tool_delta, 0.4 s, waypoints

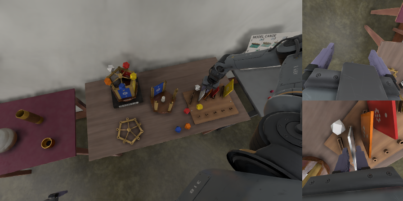R 382 831 448, 0 100 1, 93 0 -36, 21. L -414 760 -203, 0 100 0, -15 0 99, 94. Base. Camera 956, 0 92 40, 100 0 0

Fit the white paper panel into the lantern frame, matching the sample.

R500500499500500500479 L500500500 B500500500
